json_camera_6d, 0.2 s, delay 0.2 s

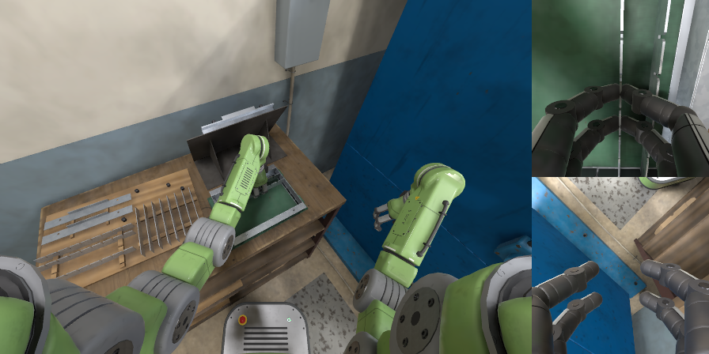R 414 163 697, 0 60 80, -97 -18 13, 40, tips 18 -28 146, 18 28 147, -18 28 147, -18 -28 147. L -38 59 851, -1 60 80, -48 -70 52, 0, tips 18 5 145, 18 -6 145, -18 -5 145, -18 6 145. Base. Head 0 53. Camera 761, 0 -60 -80
{"right": {"position": [0.414, 0.163, 0.697], "rotation": [-0.224, 0.778, -0.587, -0.975, -0.181, 0.131], "gripper": 0.040, "thumb": [0.018, -0.028, 0.146], "index": [0.018, 0.028, 0.147], "middle": [-0.018, 0.028, 0.147], "ring": [-0.018, -0.028, 0.147]}, "left": {"position": [-0.038, 0.059, 0.851], "rotation": [-0.875, 0.381, -0.297, -0.483, -0.701, 0.524], "gripper": 0.000, "thumb": [0.018, 0.005, 0.145], "index": [0.018, -0.006, 0.145], "middle": [-0.018, -0.005, 0.145], "ring": [-0.018, 0.006, 0.145]}, "base": [0.000, 0.000, 0.000], "head": [0.000, 0.933]}

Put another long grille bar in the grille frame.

{"right": {"position": [0.414, 0.163, 0.697], "rotation": [-0.224, 0.778, -0.587, -0.975, -0.181, 0.131], "gripper": 0.040, "thumb": [0.018, -0.028, 0.146], "index": [0.018, 0.028, 0.147], "middle": [-0.018, 0.028, 0.147], "ring": [-0.018, -0.028, 0.147]}, "left": {"position": [-0.038, 0.060, 0.853], "rotation": [-0.876, 0.381, -0.297, -0.483, -0.702, 0.524], "gripper": 0.000, "thumb": [0.018, -0.022, 0.127], "index": [0.018, 0.033, 0.115], "middle": [-0.018, 0.033, 0.117], "ring": [-0.018, -0.033, 0.116]}, "base": [0.000, 0.000, 0.000], "head": [0.000, 0.933]}
